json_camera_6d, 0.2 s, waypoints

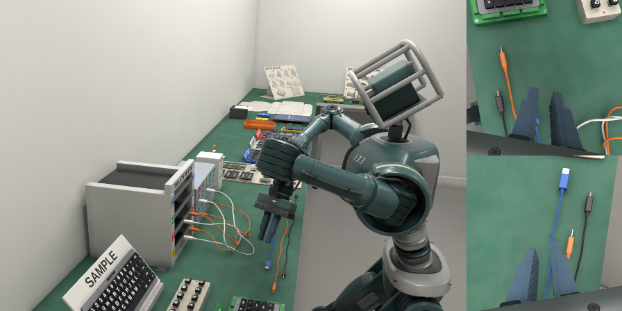R 197 107 1699, -12 66 74, 98 -3 19, 15. L 91 236 1258, -33 94 -12, -80 -22 55, 15. Base. Camera 1544, 4 -95 -31
{"right": {"position": [0.197, 0.107, 1.699], "rotation": [-0.154, -0.747, 0.647, 0.981, -0.035, 0.193], "gripper": 0.015}, "left": {"position": [0.091, 0.236, 1.258], "rotation": [-0.492, -0.280, -0.824, -0.804, -0.217, 0.554], "gripper": 0.015}, "base": [0.000, 0.000, 0.000]}

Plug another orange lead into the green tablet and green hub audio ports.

{"right": {"position": [0.212, 0.119, 1.706], "rotation": [-0.026, -0.747, 0.665, 0.998, 0.013, 0.054], "gripper": 0.015}, "left": {"position": [0.110, 0.257, 1.227], "rotation": [-0.377, -0.257, -0.890, -0.887, -0.178, 0.427], "gripper": 0.015}, "base": [0.000, 0.000, 0.000]}
